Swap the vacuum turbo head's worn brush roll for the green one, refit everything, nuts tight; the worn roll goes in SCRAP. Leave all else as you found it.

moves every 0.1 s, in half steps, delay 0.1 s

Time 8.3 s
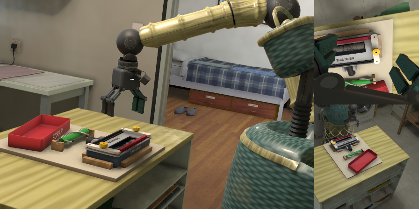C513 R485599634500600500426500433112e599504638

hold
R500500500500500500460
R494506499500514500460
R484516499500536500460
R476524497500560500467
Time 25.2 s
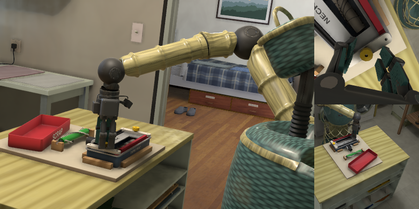C513 R473623632500600500518500402052e582534668

R500498500500610498500e498450442
R500498500500612498500e495450438
R500498500502612500500
R500498498502608500500e493452429
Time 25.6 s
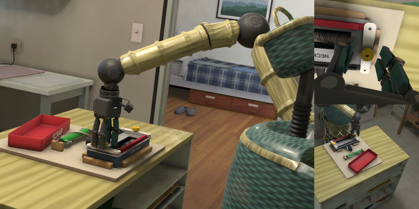C513 R473623633500600500438500421052e582523655

R500498498500610500500
R500500502500610500500e488458422
R500500500500610500500
R500498498500608500500e484466413
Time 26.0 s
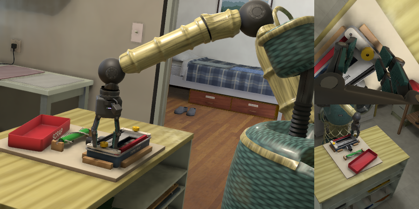C513 R473623633500600500400500493052e580512639

R500498500500610500500
R500500500500610500500e479476408
R500500498500608500500
R500500500500610500500e475486405
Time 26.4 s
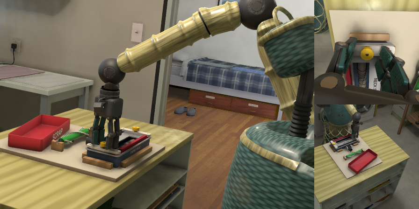C513 R473623632500600499428500569052e576506619

R500498500500610500500
R500498500500580500500
R500500500502534500500
hold
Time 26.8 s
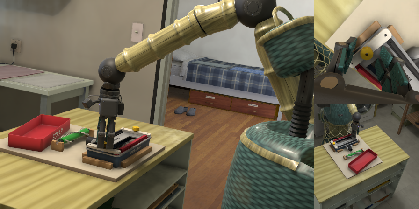C513 R473623632500600500487500599052e570504599

R500500500500500500500
hold
hold
hold
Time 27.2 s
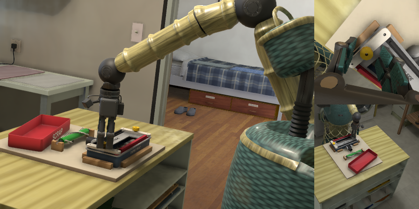C513 R473623632500600500488500599052e570504598

R502502500500468500500e509500535
R500502500500444498500
R502500502500458500500
R500500500
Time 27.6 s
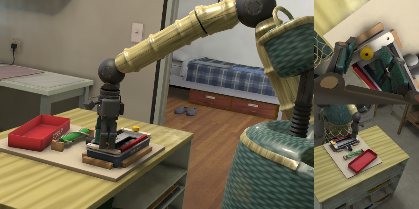C513 R473624633500600500464500593052e571504604

R498498498500498500500
hold
R500500500500500500460
R500500498500500500460
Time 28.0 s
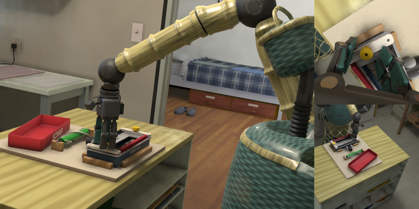C513 R473624633500600500461500592052e572504605

R500500498500500500460
R500500500500500500466
hold
hold
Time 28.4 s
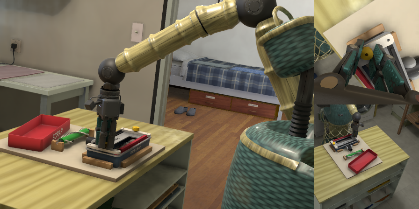C513 R473623632500600500461500592023e572504605

R500500500500494500500
R500500500500458500500e511506543
R500500500500420500500
R502500502500398500500e525516595
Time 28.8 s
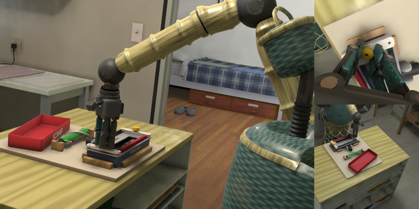C513 R473623632500600500450500586023e573504609

R502502500500392500500
R502502500498390500500e522528599
R502502500498388500500e520534600
R502502498498390500500e518540598
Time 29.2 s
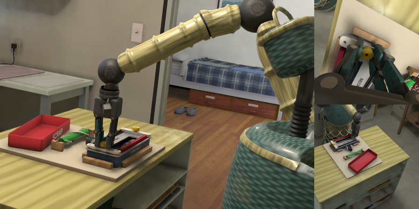C513 R473623632500600501403500524023e578508628

R504502499498388500500
R504502499498390498500e512548586
R504502499498388498500
R504502499498390498500e508554579
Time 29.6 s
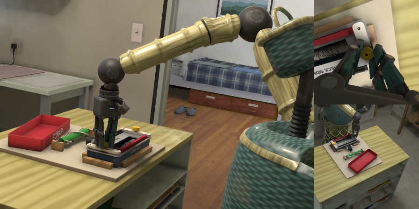C513 R473623632500600501417500444023e581517647

R504502499498390500500
R506502501498388498500e504556568
R506504501498386498500
R506504501498388498500e502558558
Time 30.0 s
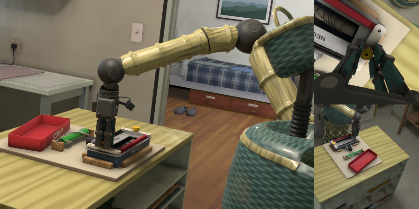C513 R473623632500600501497501400023e582528662

R504502501498390500500
R504504501498388500500e498558549
R504504501498390498500
R504504501498390498500e495556542
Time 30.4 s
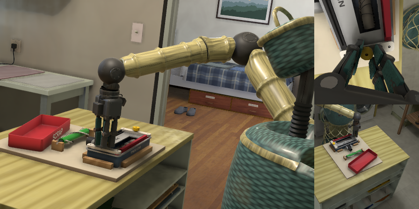C513 R473623632499600501571501430023e582539673

R504504501498388500500
R504504501498390500500e495552534
R502504500498392498500
R502504498498394498500e493548525
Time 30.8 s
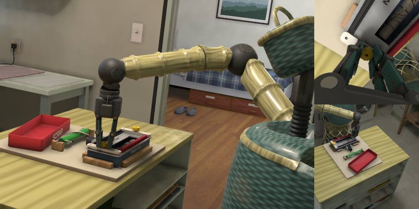C513 R473623633499600500600501496022e582550681

R502504498498394500500e493550525
R502504498498394500500e493546523
R502504498498394500500e492544519
R502504498498394500500e492546519
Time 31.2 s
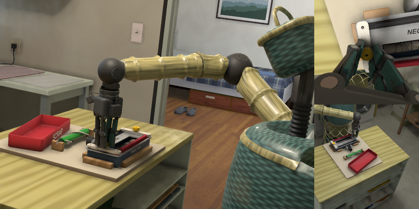C513 R473622633500600500566500575022e580560685

R502504498498394500500
R502504498498396500500e493538515
R502504498498398500500e493542515
R502498498498426500500
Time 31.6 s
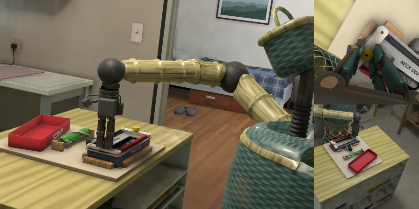C513 R473622633500600501493499600022e578568688

R502492498498466500500
R502490498
hold
hold
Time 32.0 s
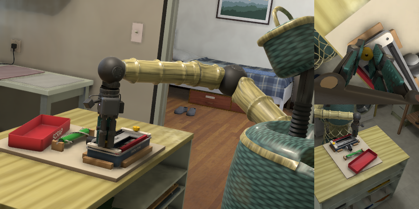C513 R473622633500600500469500595022e578571690

R502494498
R502486498500504498500
R498476498500514498500
R482470498500546498500e489476483
R463474500502578498500e477468473
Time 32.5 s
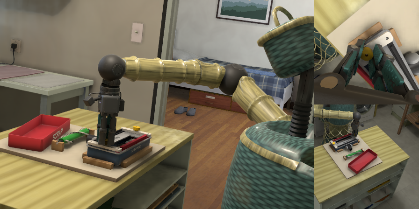C513 R473619633500600499474501596022e578569689

R443480500504592501500e463462462
R426486501506596501500e455462454
R422496502506596501500e449468450
R422506504505598503500e449474450
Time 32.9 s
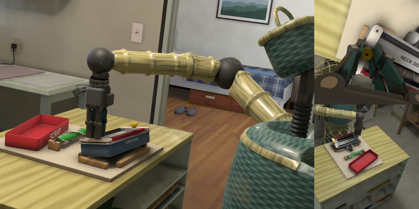C513 R463615633502600498536501593022e571563682

R423518504503598503500e452484455
R429534505503596503500e453494459
R444558504503596503500e463504472
R458584505503598503500e473510482
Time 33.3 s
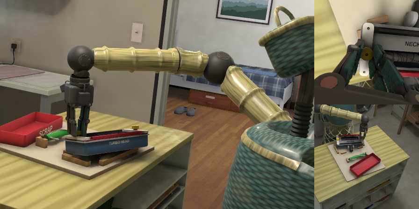C513 R448616634502600500589499547022e560559671

R473600511502598502500e484510490
R495506503500502500500
hold
hold
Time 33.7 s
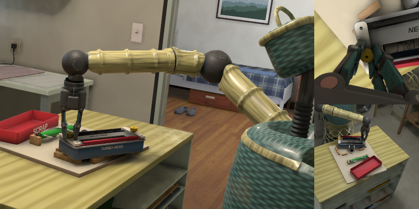C513 R444619633500600500599500517021e558557669

hold
hold
hold
R500506502
R500504502
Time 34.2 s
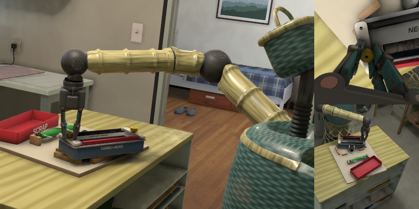C513 R444619633501600500599499516021e557557669

R500500502
R500494502
R500490502500498498500
hold
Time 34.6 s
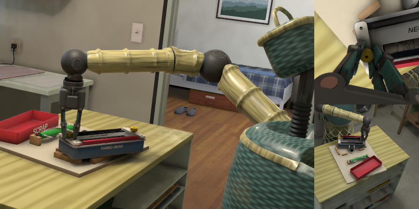C513 R444619634501600499599500516021e558557669

R502496500502494498500
R504498501502490498500
R504498501502488498500
R504498501505486497500
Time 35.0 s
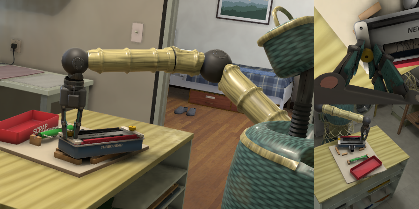C513 R444618634500600500598500521021e558557669

R504498501505484497500e494504499
R505496503505482497500
R505498503505482495500
R505498503505482495500
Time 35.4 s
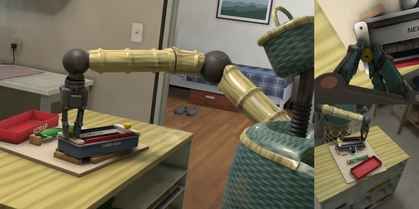C513 R445618635500600502594499534021e558558670

R504498501505482497500
R505496503505484497500
R505496503507486497500
R504494501507488495500
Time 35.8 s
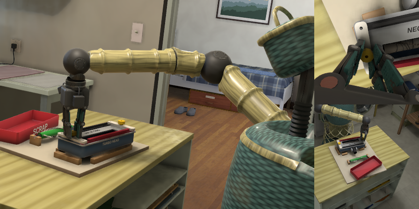C513 R446618635501600503588497547021e559558670

R504496501507490495500
R502496500505492497500
R502498500505496497500e498506502
hold
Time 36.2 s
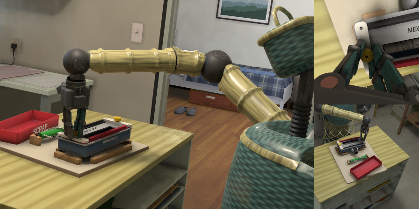C513 R446618635502600506585495553021e559557670

hold
hold
R500494498
hold
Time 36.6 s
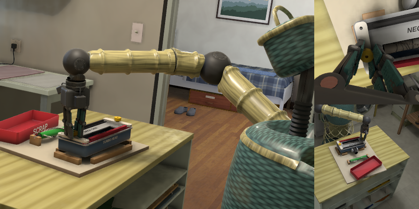C513 R447618636502600506585495553021e558559671

hold
hold
R502500500506498499500
R504502501508498500500
R504504499507500497500
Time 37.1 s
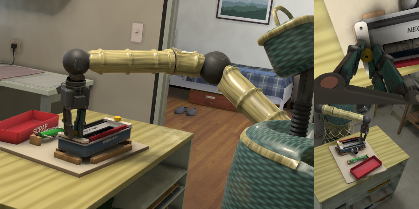C513 R447618636502600507584495553021e558559670

R502506500
R500510500505500497500
R500510500
hold
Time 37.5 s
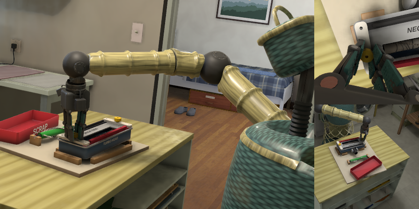C513 R447620636503600508584493553021e558559670

R500498498504500499500
hold
hold
hold
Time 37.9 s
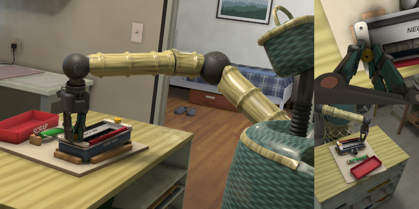C513 R447621636503600509584493553021e558559670

hold
R498500498
R497502495
R499504496
R500504498502500500500
R500504498
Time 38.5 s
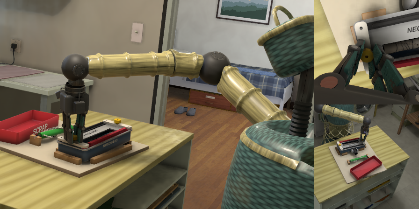C513 R447622635503600509585493553021e557559670

R500504500
R500504500498500500500
hold
hold
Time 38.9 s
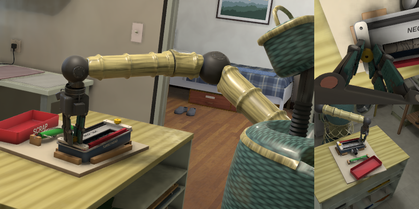C513 R447623635503599510585492553021e557559670

R500496498502498498500
R499492496505498495500
R499492494505500495500
hold
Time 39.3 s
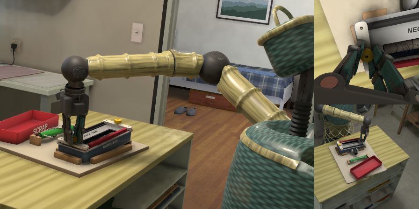C513 R447623635504599510584491553021e557558669

R501494496502502500500
R500496498
R500498498500502500500
R500500498500502500500
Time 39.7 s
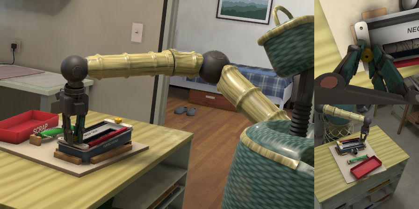C513 R447623635504599511585491553021e557558669

R500500500498502502500
R500500500
R500500498500500502500
hold
